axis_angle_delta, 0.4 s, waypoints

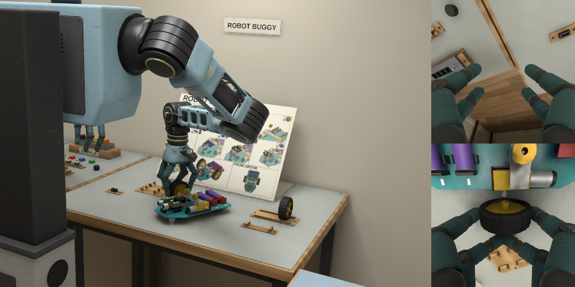R 427 -48 41, 0 1 -100, -90 44 1, 56, tips 18 -33 130, 19 39 131, -19 5 124, -19 -5 124. L 403 260 130, -9 15 -98, -47 -88 -9, 54, tips 18 35 130, 19 -35 131, -19 -35 131, -19 35 131. Base. Camera -739 -737 534, 87 42 -25, 45 -89 4

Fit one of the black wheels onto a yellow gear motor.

right position: -0.3 -0.7 -0.3; rotation: 0.64 -0.77 -0.02 0.4; gripper: 4.1; thumb: 0.1 4.1 -1.7; index: 0.1 -6.0 -3.3; middle: 0.0 -2.6 -1.9; ring: 0.0 2.6 -2.0
left position: 0.0 0.0 0.0; gripper: 5.4; thumb: 0.0 0.0 0.0; index: 0.0 0.0 0.0; middle: 0.0 0.1 0.0; ring: 0.0 0.0 0.0
base: 0.0 0.0 0.0
